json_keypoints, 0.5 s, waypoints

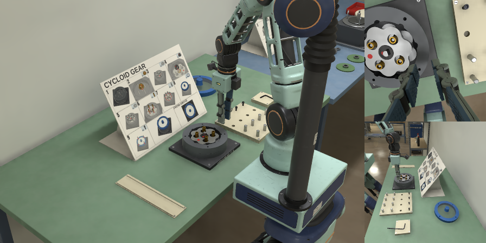R 367 -160 106, 0 0 -100, 4 -100 0, 25. Base. Camera -492 1080 1064, 54 -64 -55, -76 -65 0
{"arm": {"points": [366.5, -159.6, 226.5, 365.7, -137.1, 106.5, 367.5, -182.1, 106.5]}, "base": [0.0, 0.0, 0.000]}

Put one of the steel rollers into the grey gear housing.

{"arm": {"points": [337.6, -263.3, 196.5, 336.2, -241.1, 76.4, 337.8, -286.2, 76.5]}, "base": [0.2, 0.4, 0.000]}
